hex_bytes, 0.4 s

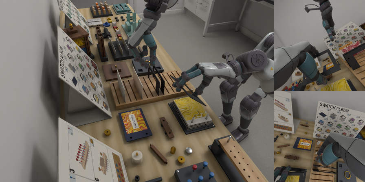R 45 434 642, 37 91 -21, -93 36 -5, 0, tips 22 46 153, 25 70 155, 9 53 85. L 193 502 555, -61 77 -17, 73 64 24, 97, tips 21 0 154, 30 -119 155, 6 -116 155. Base. Camera 650, 0 67 74, 100 1 0

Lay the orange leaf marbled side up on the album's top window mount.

5BEBCE78859288A711FEB7FE7F080180080080080080C8417CF92185249C84B7DF4F9800800800800800800800800800800800800
